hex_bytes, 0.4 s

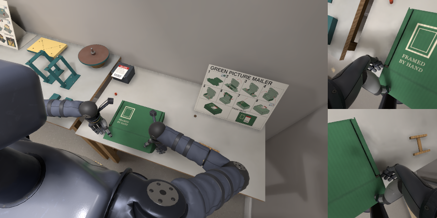R -28 819 274, -56 82 -12, 80 57 18, 55, tips 15 12 124, 21 82 125, 4 82 126, -12 83 122, -28 84 109. L -265 818 346, 39 82 -42, 56 -57 -60, 59, tips 14 -10 125, 21 -85 125, 4 -83 125, -13 -84 122, -28 -87 109. Base. Camera 885, 4 85 52, 100 -4 0

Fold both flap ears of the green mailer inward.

7F57C682D8057EF80D6E88008008008037FC80C80080080080080080080080080080284582E80080080063B8008008008018147FF800800800800800800800800800800800800
